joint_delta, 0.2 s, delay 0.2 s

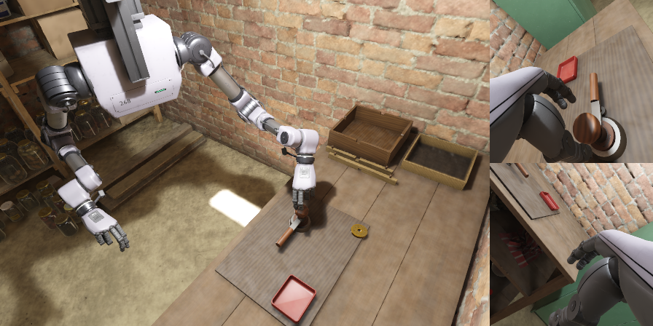R joints -45 18 133 22 -33 -27, 292 -278 141, 35 -6 -93, 82 51 28, 76, tips 15 1 124, 25 92 126, 5 92 125, -11 40 67, -27 37 60. L joints 4 30 100 54 -69 -44, 491 358 144, 11 2 -99, -69 72 -6, 65, tips 15 -7 124, 24 -87 126, 5 -87 125, -11 -40 66, -27 -38 60. Torso joints 785. Base. Camera 1040 -136 982, -67 34 -66, 51 86 -8

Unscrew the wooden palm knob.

R500501500502500500493t500504500i500498499m500496500r500499501l500500500 L584448353497436411493t500495500i500502500m500504500r500500500l500501500 B500500500
